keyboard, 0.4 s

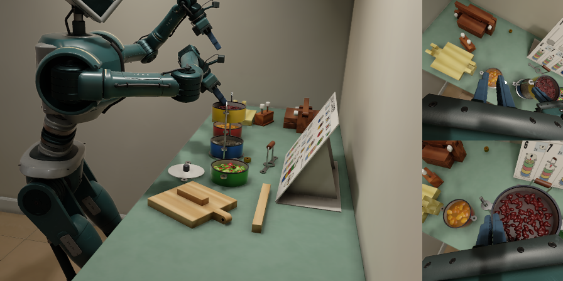R 59 400 1618, 60 78 20, 32 -1 -95, 4. L 35 233 1821, 59 80 3, 5 0 -100, 17. Base. Camera 590, 1 32 95, 100 -4 0

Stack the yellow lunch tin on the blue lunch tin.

R> f55 x4
